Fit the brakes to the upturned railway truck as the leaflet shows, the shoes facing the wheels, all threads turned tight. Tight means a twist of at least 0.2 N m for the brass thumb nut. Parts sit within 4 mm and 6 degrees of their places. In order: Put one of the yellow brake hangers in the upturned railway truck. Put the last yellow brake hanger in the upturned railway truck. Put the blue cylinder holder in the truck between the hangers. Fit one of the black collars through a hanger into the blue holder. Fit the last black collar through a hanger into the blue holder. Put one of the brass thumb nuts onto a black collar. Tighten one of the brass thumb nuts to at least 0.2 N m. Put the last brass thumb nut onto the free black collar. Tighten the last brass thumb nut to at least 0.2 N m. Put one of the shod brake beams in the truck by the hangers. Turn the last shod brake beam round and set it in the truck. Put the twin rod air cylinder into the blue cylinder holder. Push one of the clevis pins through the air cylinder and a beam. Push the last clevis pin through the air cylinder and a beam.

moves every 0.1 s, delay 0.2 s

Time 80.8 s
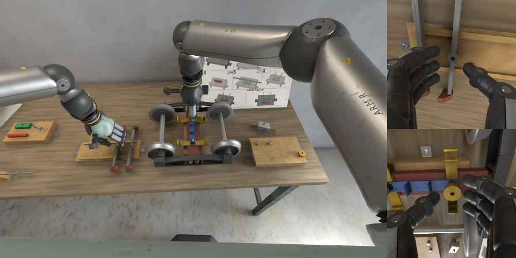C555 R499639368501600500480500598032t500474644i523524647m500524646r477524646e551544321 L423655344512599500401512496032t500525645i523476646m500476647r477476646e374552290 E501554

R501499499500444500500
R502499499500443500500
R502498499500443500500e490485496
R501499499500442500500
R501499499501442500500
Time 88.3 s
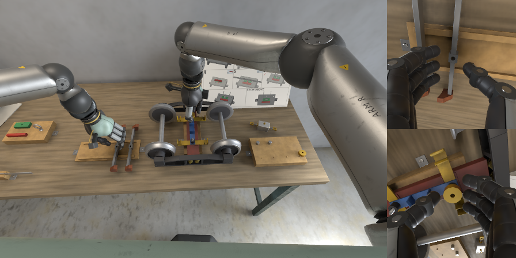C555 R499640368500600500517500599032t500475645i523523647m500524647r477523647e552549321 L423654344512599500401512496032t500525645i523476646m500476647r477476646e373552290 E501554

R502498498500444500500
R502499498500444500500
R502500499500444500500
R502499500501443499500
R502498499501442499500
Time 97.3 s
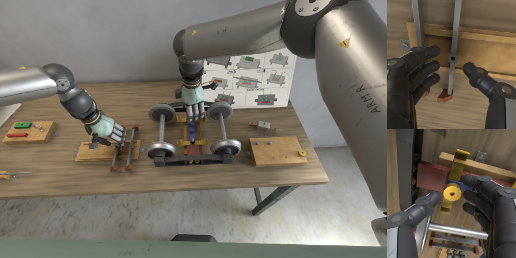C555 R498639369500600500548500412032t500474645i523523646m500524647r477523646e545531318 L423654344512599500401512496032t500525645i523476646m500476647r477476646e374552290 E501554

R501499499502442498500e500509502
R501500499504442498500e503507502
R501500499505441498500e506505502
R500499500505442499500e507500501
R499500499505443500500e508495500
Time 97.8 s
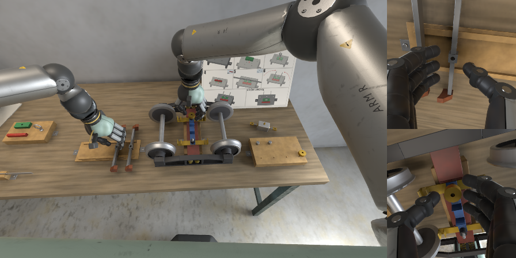C555 R498639369501600504600499502032t500474645i523523646m500524647r477523646e547533318 L423654344512599500401512496032t500525645i523476646m500476647r477476646e374552290 E501554

R499500499505444501500t500501500i500499500m500498500r500499500
R500503498504454501500t500504500i500496500m500495500r500496500
R501506498502468500500m500495500
R501504498500483500500t500504500i500496500m500495500r500496500
Rt500504500i500496500m500495500r500496500
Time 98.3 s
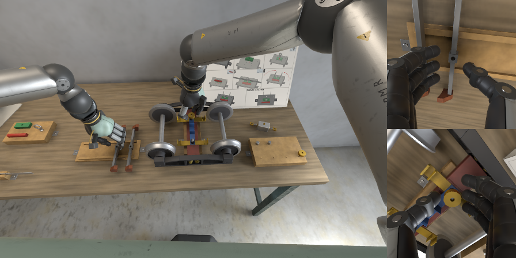C555 R497641369494599510556496583027t500476645i523521646m500521647r477521646e551529318 L423654344512599500401512496032t500525645i523476646m500476647r477476646e373552290 E501554

Rt500504500i500496500m500495500r500496500
Rt500504500i500496500m500500499r500496500
Rt500499500i500496500r500496500
Ri500496500m500500499r500496500
R501500499500504500500i500496500r500496500
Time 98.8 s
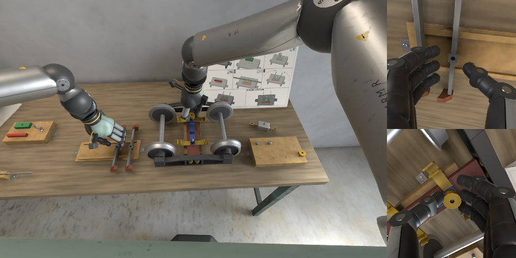C555 R497642369493599508548496588021t500481645i523515646m500519647r477515646e551529318 L423654344512599500401512496032t500525645i523476646m500476647r477476646e373552290 E501554

R501500499500520500500i500496500m500499500r500496500
R502499499500537500500i500496500m500500501r500495500
R502499500500545500500i500496500m500500501r500501500
R502499500500547500500i500496500m500499499
R502499499500547500500i500496500
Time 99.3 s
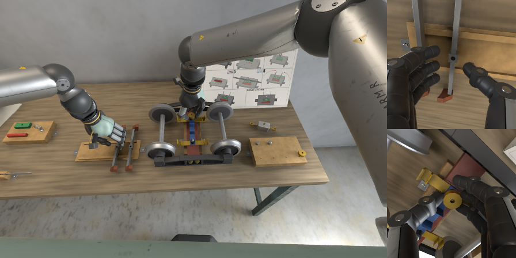C555 R497642369497599510577496564024t500479645i523510646m500520647r477512647e551531318 L423654344512599500401512496032t500525645i523476646m500476647r477476646e373552290 E501554

R502499500500547500500i500501500m500498499r500499499
R502500499500546501500t500511496i500496498m500492498r500493498
R503500499500546500500t500522490i500490495m500486496r500487495
R503499499500547500500t500529485i500486493m500482494r500483493
R503499498500547500500t500525488i500491495m500484494r500486494
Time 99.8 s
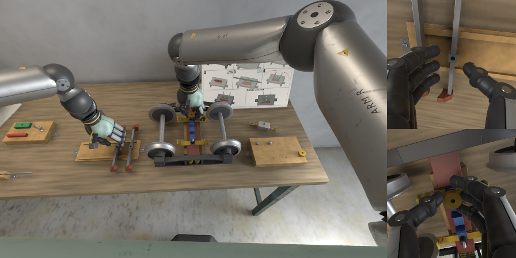C555 R498642370505599509598496482020t500481644i523506645m500519646r477512646e548538319 L423654344512599500401512496032t500525645i523476646m500476647r477476646e373552290 E501554

R503499497500546500500t500524488i500495498m500482494r500485494e487511499
R503498496500546500500t500524488m500480493r500486494
R503498496500546500500t500525487i500498500r500485494e484504497
R502498496500546501500m500479492e487503497
R501498496500540500500e488503499
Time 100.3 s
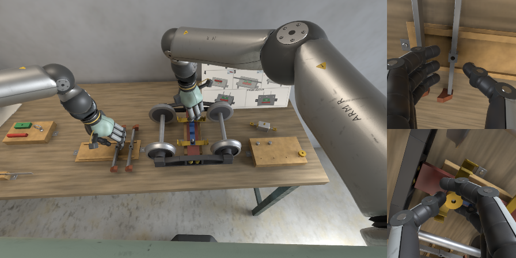C555 R499642369511599501549496413017t500484643i523494640m500519647r477509646e542545319 L423655343512599500401512496032t500525645i523476646m500476647r477476646e374552290 E501554

R501498496500534500500e490503499
R501498496500530500500e493502500
R500498496500529501500e496502500
R500498496500529501500e497502500
R500498496501529500500e497502499
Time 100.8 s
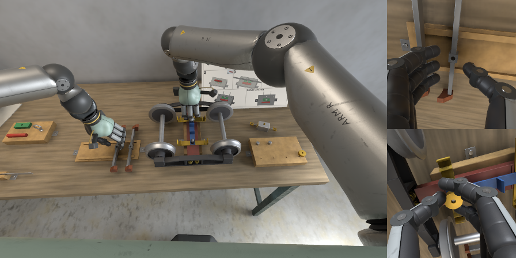C555 R500642368510599494482496402017t500484643i523493640m500519647r477509646e538546318 L423654343512599500401512496032t500525645i523476646m500476647r477476646e373552290 E501554

R499498496501529500500e499503500
R499498496500530501500e501503500
R499498497500530501500e500501499
R499498497500529501500
R499498497500529501500e504501500
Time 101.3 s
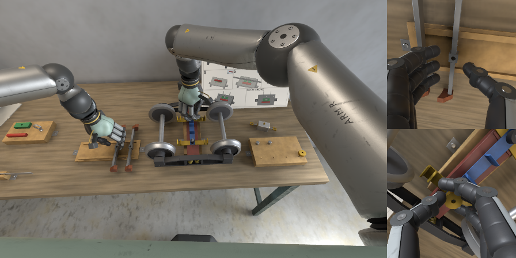C555 R499642367505599490432496426017t500484643i523493640m500519647r477509646e540546319 L423654343512599500401512496032t500525645i523476646m500476647r477476646e373552290 E501554

R498498497500530500500
R498498498500529500500e503502502
R498498498500529501500
R498498498501530501500e510503501
R498498499500530501500e508500502
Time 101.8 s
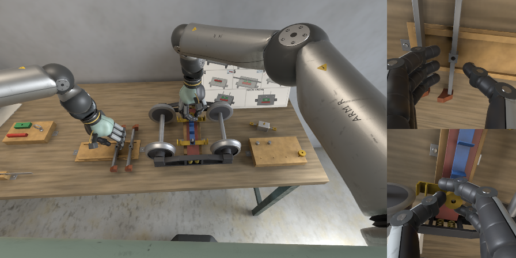C555 R499642367500599488404496473017t500484643i523493640m500519647r477509646e543546320 L423654344512599500401512496032t500525645i523476646m500476647r477476646e373552290 E501554

R498498499500530501500
R498499499500530500500
R498499500500530500500e507504502
R499499500501529501500
R499498500501529501500e510501500
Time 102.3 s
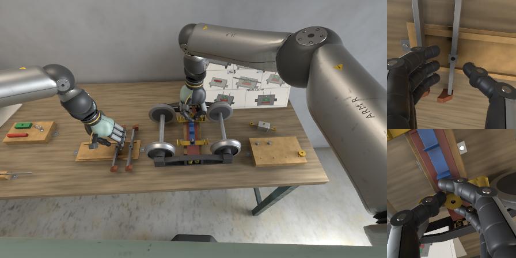C555 R498642367494599491404497529016t500484643i523493640m500518647r477509646e550548321 L423655344512599500401512496032t500525645i523476646m500476647r477476646e373552290 E501554

R499499501500530501500
R499499501500531501500
R500499501500530501500
R501499501500522500500t500524488r500483492e502503500
R501499501500514500500
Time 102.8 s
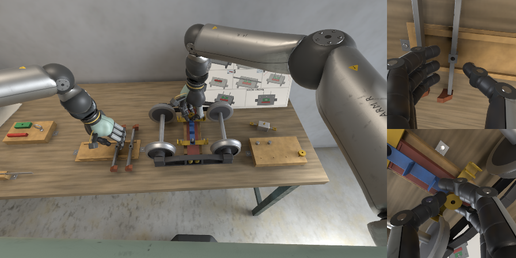C554 R497642367490599496434496575015t500484643i523493640m500517646r477510646e557549321 L423654344512599500401512496032t500525645i523476646m500476647r477476646e373552290 E501554

R502499501500511500500
R501499499500500500500
hold
hold
hold
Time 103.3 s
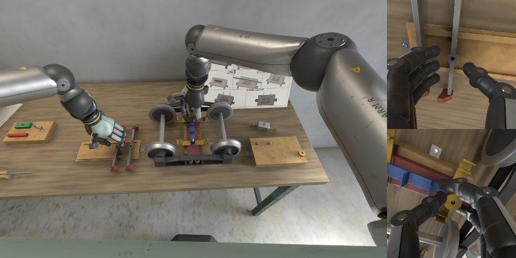C555 R497642367490599498447497585015t500484643i523493640m500517646r477511647e558551321 L423655344512599500401512496032t500525645i523476646m500476647r477476646e374552290 E501554

hold
Rt500521490m500483493r500484493
Rt500510496m500492497r500492497
Rt500499500m500500501r500500501
Ri500501500m500501500r500501500
hold
Rt500500499i500502500m500501499r500501499
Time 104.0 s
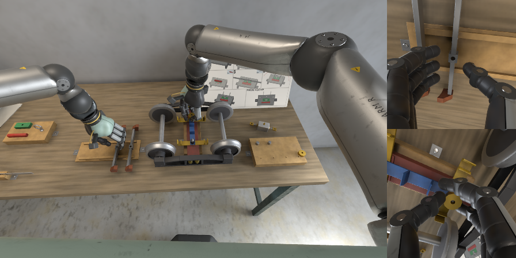C555 R497642367489599498447496585018t500482644i523493640m500518647r477512647e558551321 L423655344512599500401512496032t500525645i523476646m500476647r477476646e374552290 E501554

Rt500499499i500503500m500501499r500502499
R501499498t500495500i500509502m500505500r500507500
Rt500488501i500520505m500510500r500515500
Ri500521505m500508500r500515500
Rt500493501i500521504m500503500r500508500
Ri500514502m500499500r500501500
